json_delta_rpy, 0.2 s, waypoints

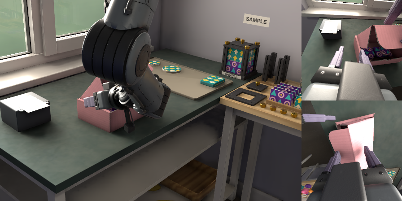R 413 22 932, 0 0 -100, 100 0 0, 75. L 374 154 874, 89 -17 -41, -22 -97 -7, 50. Base. Camera -388 849 1330, 57 -72 -40, -77 -64 4

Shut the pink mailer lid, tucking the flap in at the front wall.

{"right": {"position": {"x": 0.4, "y": -0.2, "z": -0.2}, "rotation": {"roll": 0.0, "pitch": -0.1, "yaw": 0.0}}, "left": {"position": {"x": 10.4, "y": -8.3, "z": -4.5}, "rotation": {"roll": 5.3, "pitch": 6.6, "yaw": -14.1}}, "base": {"forward": -0.1, "left": 0.0, "turn_left": 0.0}}
